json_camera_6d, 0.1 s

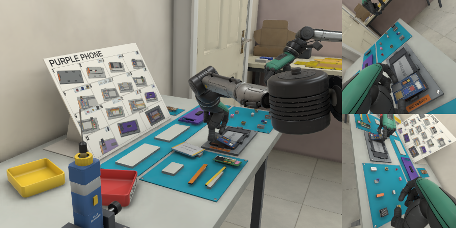R 386 -89 1270, -1 95 31, -96 8 -27, 5, tips 18 32 107, 18 62 108, 6 43 74, -10 40 66, -21 39 60. L 136 71 1022, -5 94 35, -46 29 -84, 25, tips 17 -20 106, 17 -74 108, 6 -45 62, -10 -43 56, -22 -42 51. Base. Camera 1263, 1 -95 -31
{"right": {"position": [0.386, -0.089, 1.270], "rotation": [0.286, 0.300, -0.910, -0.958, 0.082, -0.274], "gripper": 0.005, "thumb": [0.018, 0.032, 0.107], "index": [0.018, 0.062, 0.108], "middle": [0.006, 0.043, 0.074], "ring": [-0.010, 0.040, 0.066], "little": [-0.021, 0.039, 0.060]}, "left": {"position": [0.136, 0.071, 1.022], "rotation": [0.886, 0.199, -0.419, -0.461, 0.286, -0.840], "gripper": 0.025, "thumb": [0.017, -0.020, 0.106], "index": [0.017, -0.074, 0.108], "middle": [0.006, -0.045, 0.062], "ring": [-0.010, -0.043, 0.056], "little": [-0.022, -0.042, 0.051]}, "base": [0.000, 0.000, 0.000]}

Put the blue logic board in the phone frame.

{"right": {"position": [0.386, -0.089, 1.270], "rotation": [0.286, 0.300, -0.910, -0.958, 0.082, -0.274], "gripper": 0.005, "thumb": [0.018, 0.032, 0.106], "index": [0.018, 0.061, 0.108], "middle": [0.006, 0.043, 0.074], "ring": [-0.010, 0.040, 0.067], "little": [-0.021, 0.039, 0.059]}, "left": {"position": [0.138, 0.072, 1.024], "rotation": [0.878, 0.203, -0.434, -0.477, 0.284, -0.832], "gripper": 0.010, "thumb": [0.017, -0.024, 0.105], "index": [0.018, -0.068, 0.106], "middle": [0.006, -0.045, 0.062], "ring": [-0.010, -0.044, 0.056], "little": [-0.021, -0.041, 0.052]}, "base": [0.000, 0.000, 0.000]}
